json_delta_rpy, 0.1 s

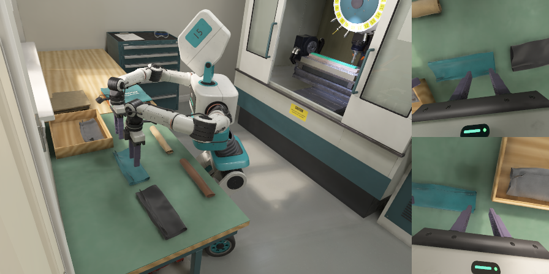R 519 89 93, 1 6 -100, 34 -94 -6, 52. L 437 314 93, 5 -5 -100, -34 94 -6, 52. Base. Camera 364 1351 837, -19 -84 -51, -98 17 8

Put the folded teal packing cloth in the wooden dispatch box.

{"right": {"position": {"x": -3.2, "y": 6.8, "z": -5.4}, "rotation": {"roll": -0.2, "pitch": 0.4, "yaw": 0.0}}, "left": {"position": {"x": -3.4, "y": 7.4, "z": -5.4}, "rotation": {"roll": 0.1, "pitch": 0.3, "yaw": 0.0}}}
